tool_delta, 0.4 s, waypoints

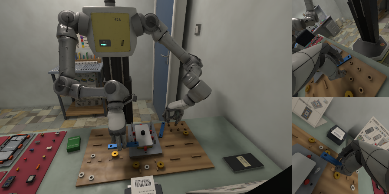R -99 452 457, 1 100 -3, 14 -3 -99, 15, tips 16 34 134, 25 65 135, 7 65 135, -11 45 61. L 151 474 654, -3 100 0, 97 2 -23, 29, tips 15 -28 134, 26 -73 136, 7 -73 135, -11 -43 71. Base. Camera 544, 0 45 89, 100 -1 0

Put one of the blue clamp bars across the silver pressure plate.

R582462474500500500485t502516495i499492497m499493497r500501499 L500500500500500500500t500500500i500499500m500499500r500500499 B501500500
